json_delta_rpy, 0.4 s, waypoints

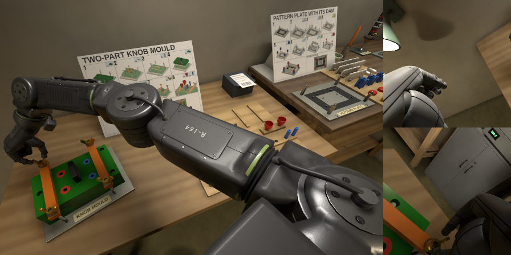R 613 114 114, 0 0 -100, 2 100 0, 10, tips 13 23 104, 13 55 105, 5 36 62, -8 34 55, -18 33 50. L 476 344 345, 0 0 -100, -100 0 0, 81, tips 13 10 103, 18 -89 104, 3 -90 105, -11 -90 102, -24 -88 86. Base. Head -38 46. Camera 117 -48 536, 55 -43 -72, -62 -78 0

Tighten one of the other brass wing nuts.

{"right": {"position": {"x": 0.2, "y": -0.1, "z": -12.3}, "rotation": {"roll": -0.1, "pitch": 0.0, "yaw": -2.5}, "grip": 0.09, "thumb": {"thumb_x": -0.1, "thumb_y": 0.5, "thumb_z": 0.7}, "index": {"index_x": 0.1, "index_y": 0.8, "index_z": 0.8}, "middle": {"middle_x": 0.0, "middle_y": 0.4, "middle_z": 0.6}, "ring": {"ring_x": 0.0, "ring_y": -0.1, "ring_z": 0.6}, "little": {"little_x": 0.4, "little_y": 0.0, "little_z": 0.7}}, "left": {"position": {"x": -0.1, "y": 0.1, "z": 0.0}}, "base": {"forward": 0.1, "left": 0.0, "turn_left": 0.0}}
